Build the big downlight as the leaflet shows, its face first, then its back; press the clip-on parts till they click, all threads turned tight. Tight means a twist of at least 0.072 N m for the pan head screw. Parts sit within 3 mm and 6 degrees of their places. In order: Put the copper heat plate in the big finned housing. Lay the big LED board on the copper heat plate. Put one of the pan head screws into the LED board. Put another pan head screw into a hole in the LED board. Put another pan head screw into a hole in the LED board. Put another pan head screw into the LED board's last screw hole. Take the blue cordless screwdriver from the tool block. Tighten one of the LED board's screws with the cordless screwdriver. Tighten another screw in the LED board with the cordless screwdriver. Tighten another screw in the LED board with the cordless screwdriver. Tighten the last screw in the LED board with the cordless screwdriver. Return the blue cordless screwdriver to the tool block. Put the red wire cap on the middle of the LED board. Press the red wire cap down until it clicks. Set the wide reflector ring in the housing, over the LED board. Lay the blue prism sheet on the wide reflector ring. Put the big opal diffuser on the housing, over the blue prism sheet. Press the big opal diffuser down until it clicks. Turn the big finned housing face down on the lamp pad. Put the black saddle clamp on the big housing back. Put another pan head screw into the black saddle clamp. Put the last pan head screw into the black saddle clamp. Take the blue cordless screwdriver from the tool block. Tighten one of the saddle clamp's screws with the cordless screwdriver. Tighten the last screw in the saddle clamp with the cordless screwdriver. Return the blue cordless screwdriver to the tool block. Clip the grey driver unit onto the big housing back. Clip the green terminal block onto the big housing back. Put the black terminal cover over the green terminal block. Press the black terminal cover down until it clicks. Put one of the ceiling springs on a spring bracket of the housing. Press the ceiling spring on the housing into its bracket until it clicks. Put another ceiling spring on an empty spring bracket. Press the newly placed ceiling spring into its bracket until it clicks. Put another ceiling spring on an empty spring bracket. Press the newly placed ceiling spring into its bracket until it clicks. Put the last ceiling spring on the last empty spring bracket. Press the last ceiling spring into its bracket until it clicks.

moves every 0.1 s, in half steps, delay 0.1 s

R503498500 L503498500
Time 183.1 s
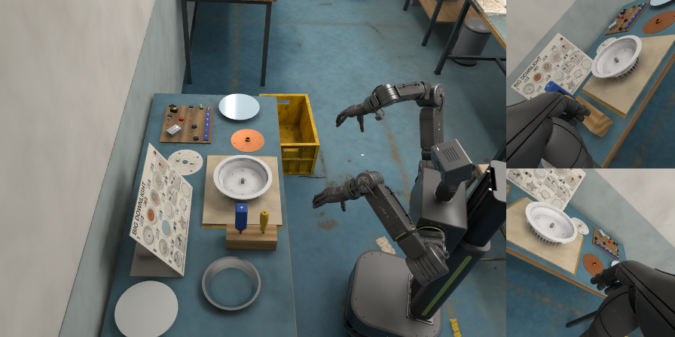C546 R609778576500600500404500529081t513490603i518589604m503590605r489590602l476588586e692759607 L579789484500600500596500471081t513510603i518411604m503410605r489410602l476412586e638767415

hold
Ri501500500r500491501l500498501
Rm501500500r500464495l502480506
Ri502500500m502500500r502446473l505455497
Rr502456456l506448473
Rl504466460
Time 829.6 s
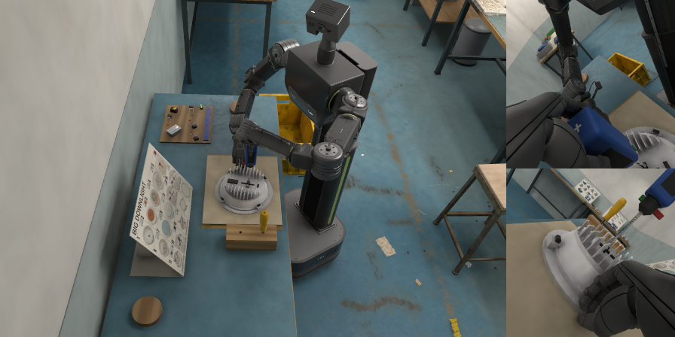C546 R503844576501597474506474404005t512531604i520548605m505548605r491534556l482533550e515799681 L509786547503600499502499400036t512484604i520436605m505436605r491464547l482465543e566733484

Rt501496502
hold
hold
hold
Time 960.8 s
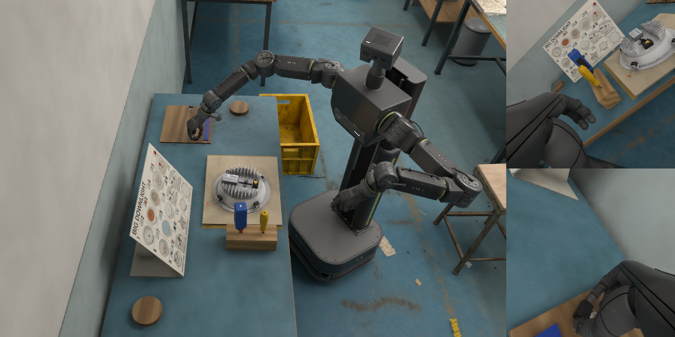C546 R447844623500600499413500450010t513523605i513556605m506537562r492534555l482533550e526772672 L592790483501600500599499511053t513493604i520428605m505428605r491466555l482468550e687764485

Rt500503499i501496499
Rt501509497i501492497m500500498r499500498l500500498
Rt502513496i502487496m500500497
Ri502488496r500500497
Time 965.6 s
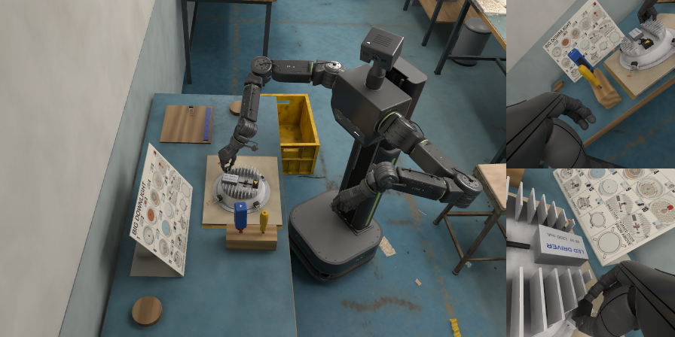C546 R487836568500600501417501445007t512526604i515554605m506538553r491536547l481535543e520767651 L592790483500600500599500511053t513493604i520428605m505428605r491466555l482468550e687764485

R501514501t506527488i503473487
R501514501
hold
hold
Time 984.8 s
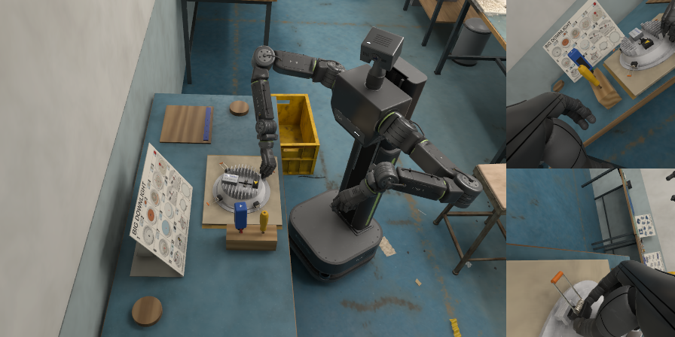C546 R526836561464590477554500416009t513523604i513551606m505538553r492536547l481535543e521752649 L592790483500600500599500511053t513493604i520428605m505428605r491466555l482468550e687764485

R503510503
R501512504l500500499
R501512504
R500512503
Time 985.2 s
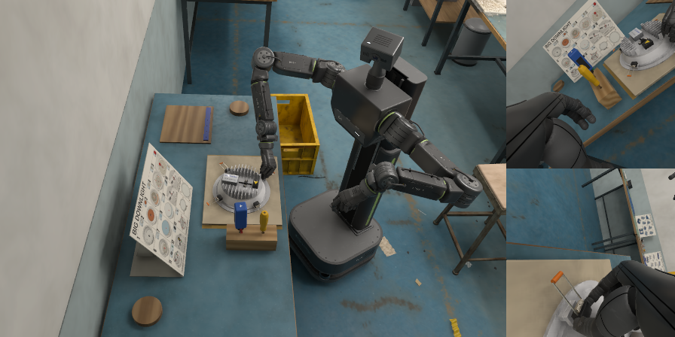C546 R526838561464590477554500416009t513523604i513551606m505538553r492536547l481535543e521754649 L592790483500600500599500511053t513493604i520428605m505428605r491466555l482468550e687764485

R501510501
hold
hold
hold
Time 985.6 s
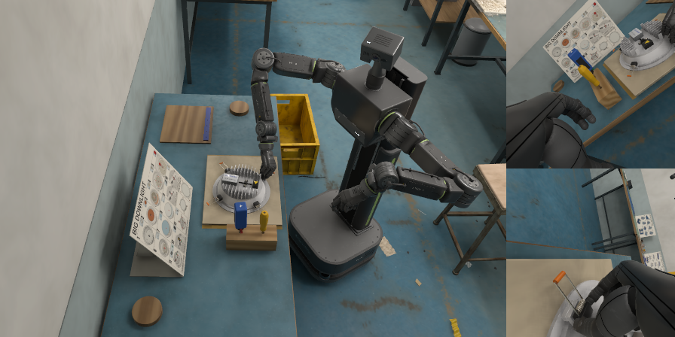C546 R526839561464590476554500416009t513523604i513551606m505538553r492536547l481535542e520755649 L592790483500600500599500511053t513493604i520428605m505428605r491466555l482468550e687764485

R501504501t502523492i504478490
R500502503t501508498i501492498
Rt500499500i500501500
Rt500499500
Rt500498500i500501500
R501500501t501498500i500502500
R501494501t501495500i500507500m500500501r500499501l500500501
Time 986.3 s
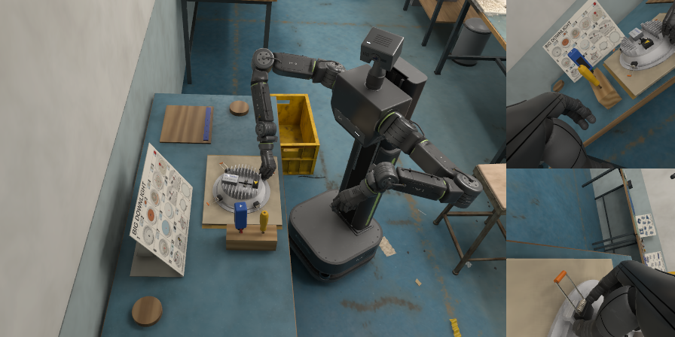C546 R526839561464590477554500416013t513520605i513554606m505538553r492536547l481535542e520755649 L592790483500600500599499511053t513493604i520428605m505428605r491466555l482468550e687764485

R501486501t500495500i500508499m500500502r500498503l501498502
R501482501t500498500i500505499m500499506r500498505l500499503
R501480501t500501500m500500505r500499504l501498505
R499484504t500502500m500500505
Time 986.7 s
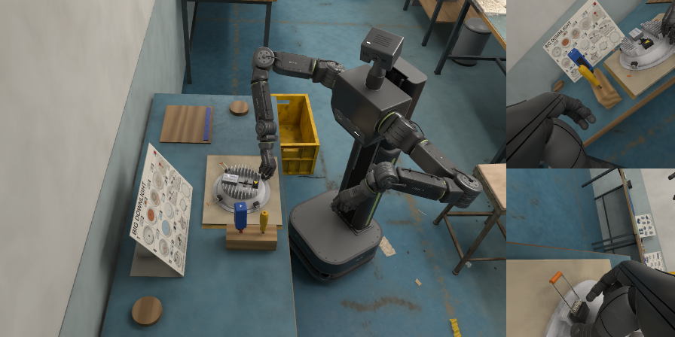C546 R526837561464590477554500416019t513517605i513561605m505537557r492534551l481533546e521752649 L592790483500600500599500511053t513493604i520428605m505428605r491466555l482468550e687764485

R497490506m500500505r500500502l501500503
Rl500500501
Rm500500502r500500502l500500502
Rm500500501r500500502
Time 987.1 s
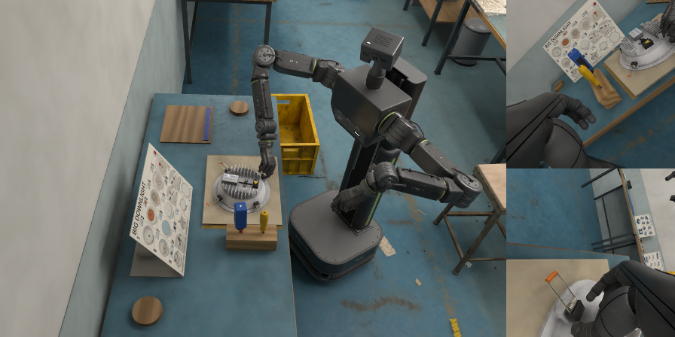C546 R525835561464590477554500416018t513518605i513561605m505537562r492534554l482533549e521751649 L592790483500600500599500511053t513493604i520428605m505428605r491466555l482468550e687764485

Rt500503500i500498500r500500502
Rt500505500i500496500
hold
Rt500505500i500496500
Rt499504500i500496500
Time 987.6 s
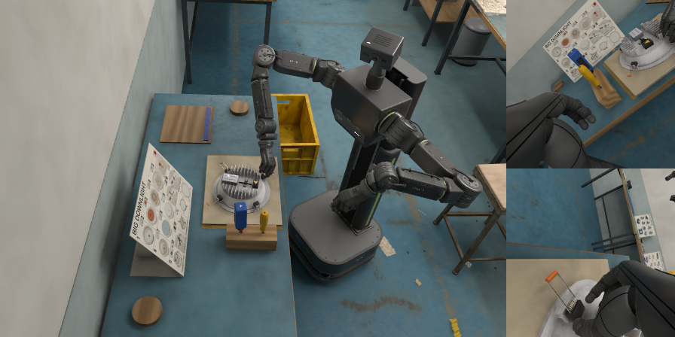C546 R525835561464590477554500416011t513523605i513557605m505537562r492534555l482533550e521751649 L592790483500600500599500511053t513493604i520428605m505428605r491466555l482468550e687764485

Rt499504500i500496500
Rt499504500i500496500
Rt500505500i500496500
Ri500496500
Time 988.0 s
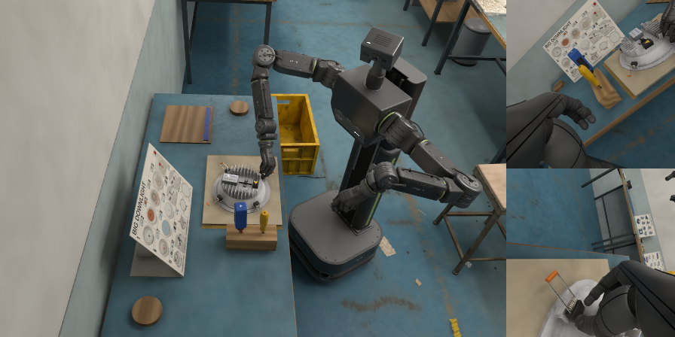C546 R525835561464590477554500416004t512528605i513552605m505537562r492534555l482533550e521751649 L592790483500600500599500511053t513493604i520428605m505428605r491466555l482468550e687764485

Rt500503500i500495500
Rt501507498i501493498m500500499
Rt500501500i500498500m499500500
Rm499500500
Rt500504499i500496499
Rt501510497i502491497m501500498r500500498l501500498
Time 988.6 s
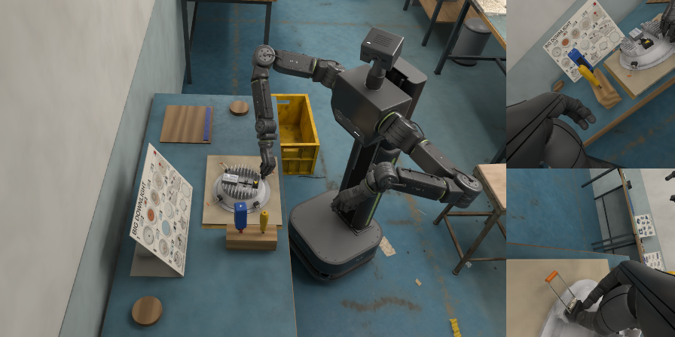C546 R525835561464590477554500416000t513531605i513549606m505537562r492534555l482533550e521751649 L592790483500600500599500511053t513493604i520428605m505428605r491466555l482468550e687764485

Rt501511496i502489496m501500497
Rt501509497i502491497r500500497
Rt501507498i501493498m500500497l501500498
Rt500505498i500495498m500500497r500500498l500500498
R501504501t500504498i500496498r500500498
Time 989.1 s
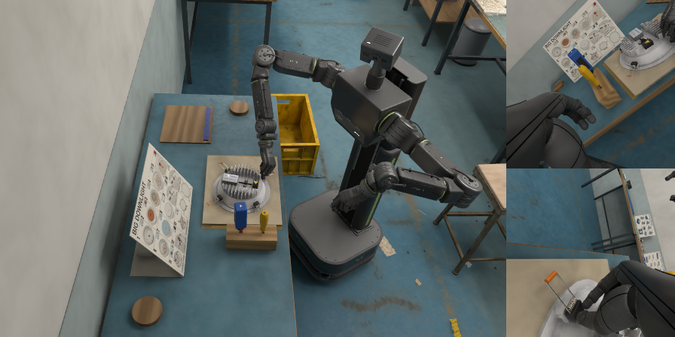C546 R525835561464590477554500416000t513531605i514549606m505537559r492534552l483533547e521751649 L592790483500600500599500511053t513493604i520428605m505428605r491466555l482468550e687764485

R501508501t500503499i500497499r500501499l500501499
R500512503t501505499i501495499
R500514503t502511497i502490497
R500516503t503517494i503484494m500500499r500501499l500501499
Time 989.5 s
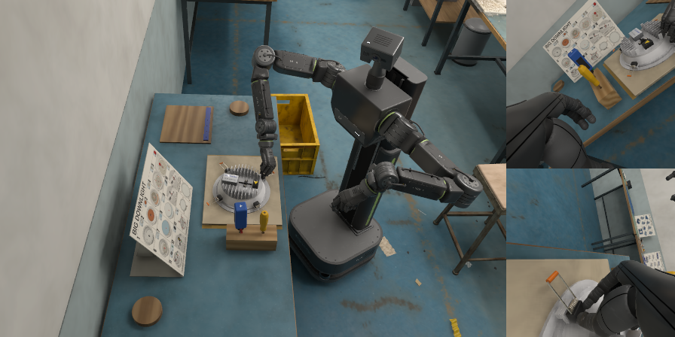C546 R525836561464590476554500416000t512530605i513549606m506537557r492534551l482534546e521752649 L592790483500600500599500511053t513493604i520428605m505428605r491466555l482468550e687764485

R500520503t503516494i503486494m500500498r500500498l500500498
R500522503t502513496i502489496r500500498l500500498
R500524503t502510497i501491497m500500498r500500498l500500498
Rt502509497i501493497m500501498l500501499
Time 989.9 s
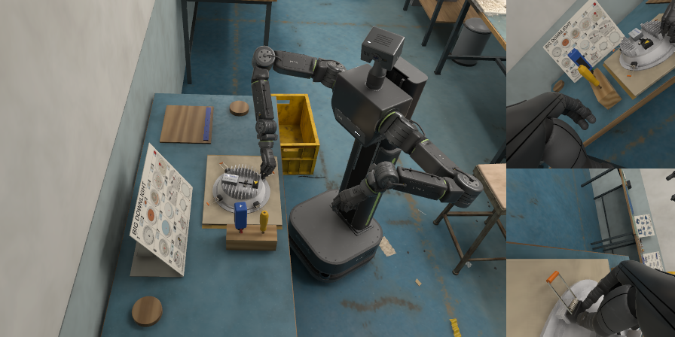C546 R525836561464590476554499416000t511530605i513548605m506537555r492535549l482534544e521753650 L592790483500600500599500511053t513493604i520428605m505428605r491466555l482468550e687764485

Ri501493498r499501499
Rt502508498i501494498
Rt503511496i502491497
Rt503516495i502487495
hold
R499516504t503514495i502489496m500500501
R499506504t502508497i501495498m500500502r501499502l501499502
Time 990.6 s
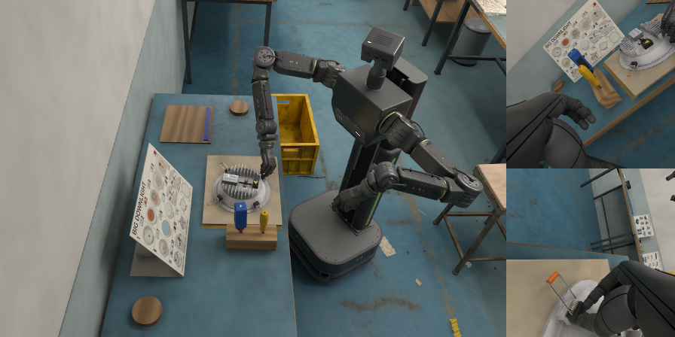C546 R525836561464590476554499416001t511529605i513548605m506538554r491535548l482535543e521753650 L592790483500600500599500511053t513493604i520428605m505428605r491466555l482468550e687764485

R499498504t502500499i500502500m500499504r501499506l501498504
R499490504503500500500t501497500i499504500m500499505r500499504l500499504
R500480503t502497500
R500472503i500504501r500500502l500500501
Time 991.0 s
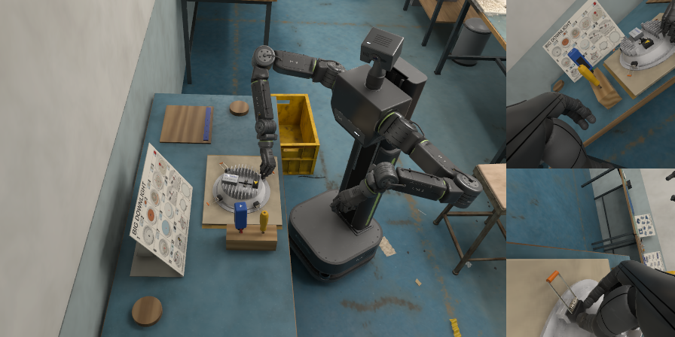C546 R525835561464590477554500416004t512528604i513551605m506537559r492534552l482533548e521750649 L592790483501600500599499511053t513493604i520428605m505428605r491466555l482468550e687764485

R499458510t500494500i499506500m500500502l500500501
R496436524500498500500t500489500i500510500l500500501e524410499
R490424538500500500500t500485500i500514500m500500502r500500502l500500501e533400513
R486428548t500485500i500514500l500500501e530430544
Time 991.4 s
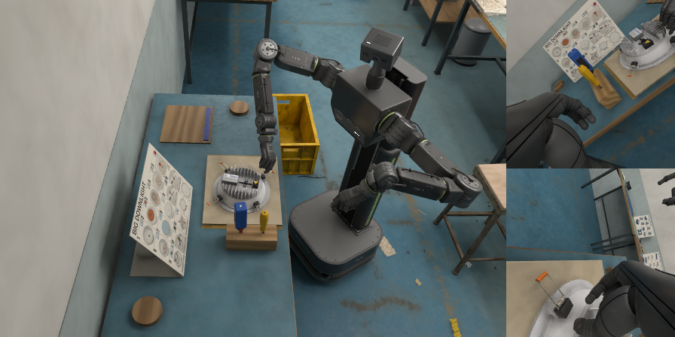C546 R524826564464590477555500416019t513518604i513561605m506537561r492534554l482533549e524739651 L592790483500600500599500511053t513493604i520428605m505428605r491466555l482468550e687764485

R486438554t500490500m500500502l501499501
R486444559e514526607
R482440575e519562637
R476434592e531582650
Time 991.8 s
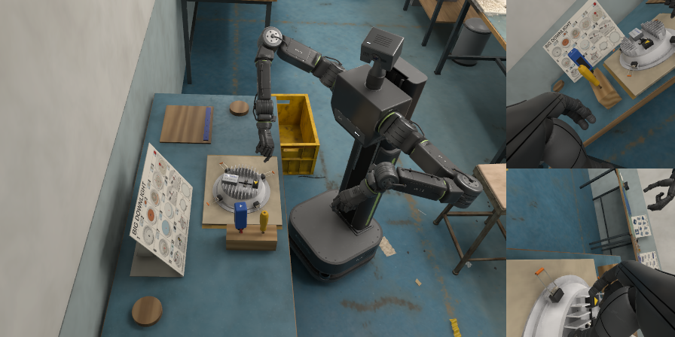C546 R521816573464590477554500416033t513508604i513570605m506537562r492534556l482533550e528739667 L592790483500600500599500511053t513493604i520428605m505428605r491466555l482468550e687764485

R473434598e543582641
R475438593e547572614
R479450575
R486464554
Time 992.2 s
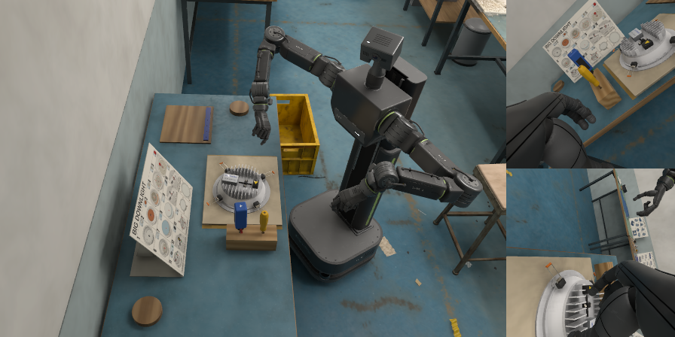C546 R517805589464590476554500416033t513508604i513570605m506537563r492534556l483532550e535751688 L592790483500600500599500511053t513493604i520428605m505428605r491466555l482468550e687764485

R492478531
hold
hold
hold
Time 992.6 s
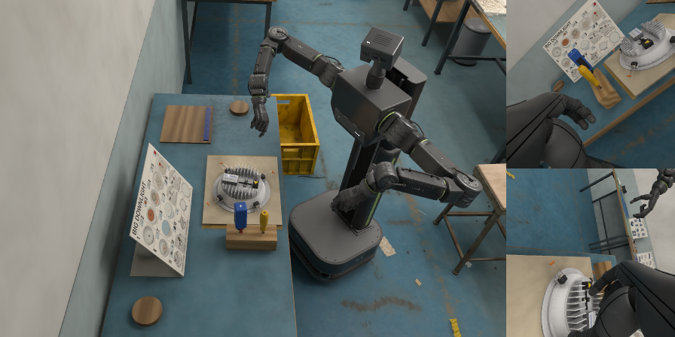C546 R516803592464590477554500416033t513508604i513570605m506537563r492534556l483532550e537753691 L592790483501600500599499511053t513493604i520428605m505428605r491466555l482468550e687764485

hold
hold
hold
hold
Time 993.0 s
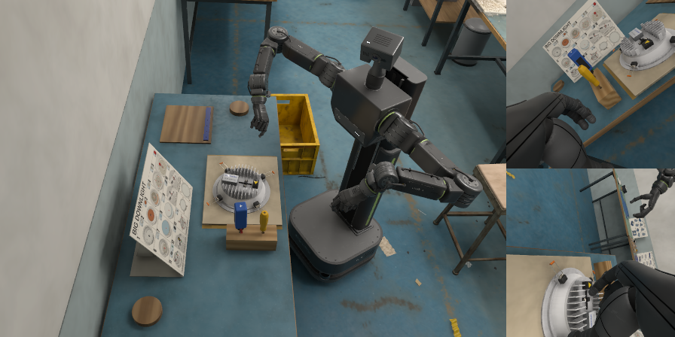C546 R516803592464590477554500416033t513508604i513570605m506537563r492534556l483532550e537753691 L592790483500600500599500511053t513493604i520428605m505428605r491466555l482468550e687764485

hold
hold
hold
hold
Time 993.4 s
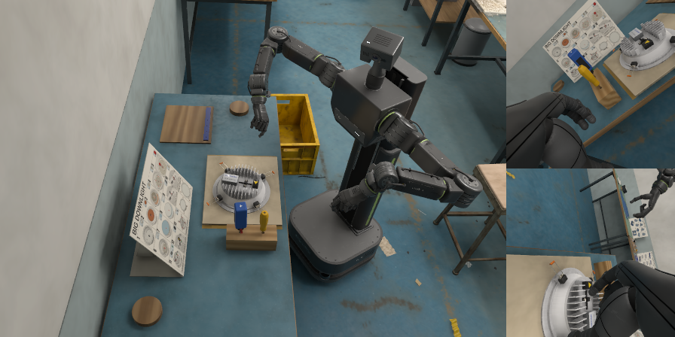C546 R516803592464590477554500416033t513508604i513570605m506537563r492534556l483532550e537753691 L592790483500600500599500511053t513493604i520428605m505428605r491466555l482468550e687764485

done
